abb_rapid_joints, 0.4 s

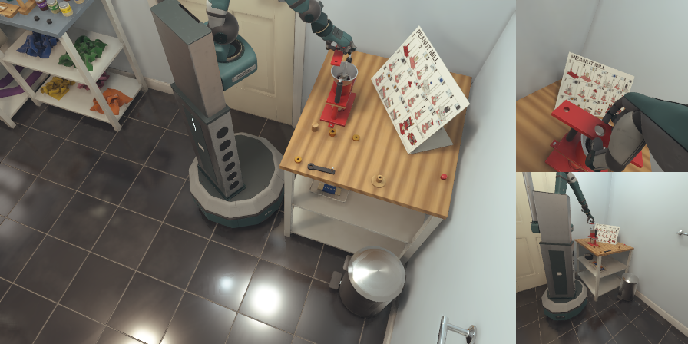R joints 45 4 138 0 20, 385 -286 1042, 18 11 -98, 49 -87 0, 19, tips 17 23 107, 17 69 108, 6 45 63. Torso joints 679. Base. Camera -533 -1038 2125, 28 43 -86, 78 -62 -6
MoveAbsJ [44.8,3.7,138.0,-0.2,19.9], vmax, fine, tool0;
g_MoveTo 19.1;
Set_thumb [16.8,23.0,106.7];
Set_index [16.9,69.4,108.1];
Set_middle [6.1,44.9,62.6];
Set_torso [678.8];
Set_base [0.0,0.0,0.0];

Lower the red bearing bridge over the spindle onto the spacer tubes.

MoveAbsJ [49.3,7.0,133.2,1.0,19.5], vmax, fine, tool0;
g_MoveTo 3.8;
Set_thumb [16.7,32.9,102.7];
Set_index [19.0,57.3,103.0];
Set_middle [6.1,44.7,63.2];
Set_base [0.1,0.0,0.0];
